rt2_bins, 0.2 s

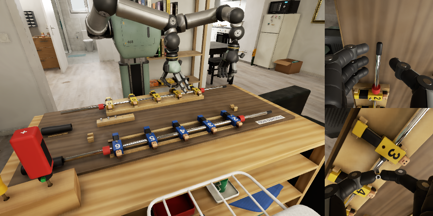R 455 89 87, 1 0 -100, 77 64 1, 5, tips 0 -13 128, 23 91 138, 0 9 131, -23 92 138. L 461 435 109, 0 -8 -100, 100 -2 0, 34, tips 0 27 145, 23 -25 146, 0 -25 147, -23 -25 146. Base. Camera 1250 -247 424, -83 29 -47, 34 94 -2

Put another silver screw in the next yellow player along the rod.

0 120 147 125 128 128 128 255 128 128 128 128 128 128 128 128 128 128 128 128 128 128 128 128 128 128 186 128 128 128 128 128 128 128 128 128 128 128 128 128 128 128
